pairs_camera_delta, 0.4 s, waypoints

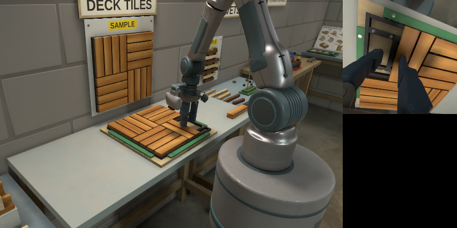R 56 39 1153, -11 92 38, -66 22 -72, 41. Base. Camera 582, 5 -90 -43

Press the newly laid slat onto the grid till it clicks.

position x=-1 y=+20 z=+8 rotation rx=+0.5 ry=+0.4 rz=-0.9 | base forward=+0 left=+0 turn_left=+0.0
